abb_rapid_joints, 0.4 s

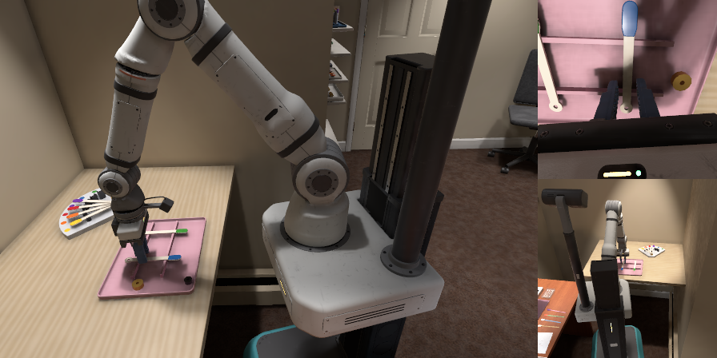R joints 15 34 124 1 23 169, 474 -108 36, -1 1 -100, 7 100 1, 23. Torso joints 484. Base. Camera 302 566 615, -20 -84 -51, -97 24 -2
MoveAbsJ [14.7,33.6,123.9,0.6,22.9,168.8], vmax, fine, tool0;
g_MoveTo 23.0;
Set_torso [484.3];
Set_base [0.0,0.0,0.0];

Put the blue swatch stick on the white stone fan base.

MoveAbsJ [14.7,34.6,123.9,0.6,21.9,168.8], vmax, fine, tool0;
